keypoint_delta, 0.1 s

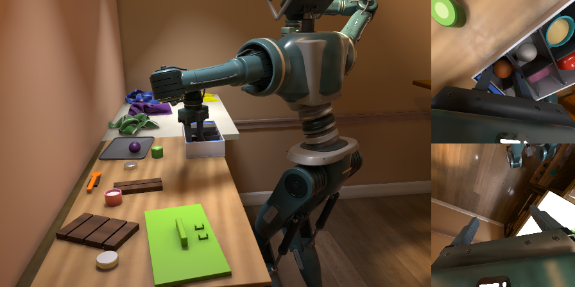R 336 172 1724, 0 100 0, -73 0 -69, 110. L -87 426 1311, 0 100 0, 69 0 72, 43. Base. Camera 1332, -1 32 95, 100 2 0

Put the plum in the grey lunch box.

R500500500 L498467499501500500501500500 B500500500
